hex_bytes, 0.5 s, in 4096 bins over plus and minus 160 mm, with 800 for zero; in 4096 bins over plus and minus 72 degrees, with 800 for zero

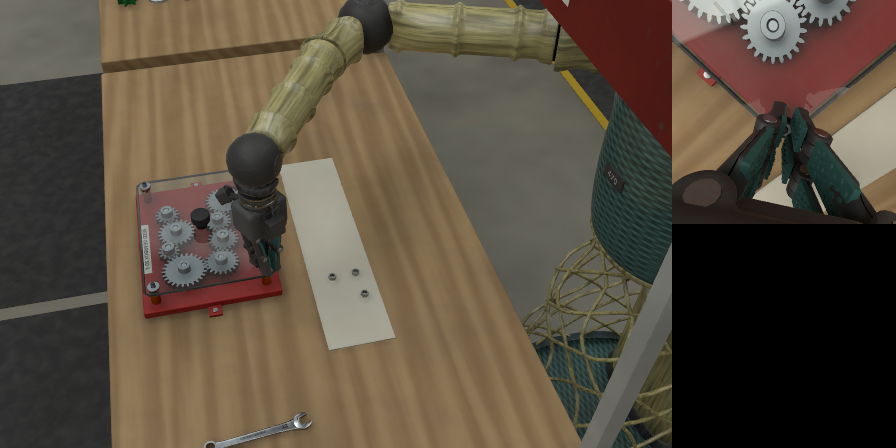R -124 1012 923, 1 100 0, 73 0 68, 8. Base. Camera 1090, 0 71 71, 100 0 0

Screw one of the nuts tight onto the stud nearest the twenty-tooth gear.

8007FF8037FC807CCEFFF800800800
